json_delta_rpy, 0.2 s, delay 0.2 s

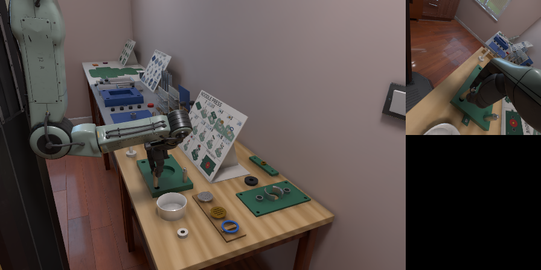R 281 173 856, -4 3 -100, -50 86 5, 4, tips 20 40 148, 21 72 150, 8 54 76, -13 52 67. Base. Camera 391 -726 1397, 6 91 -40, 100 -5 3

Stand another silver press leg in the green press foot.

{"arm": {"position": {"x": 1.8, "y": 0.3, "z": -3.6}, "rotation": {"roll": -0.5, "pitch": -0.7, "yaw": 0.0}, "grip": 0.00}}
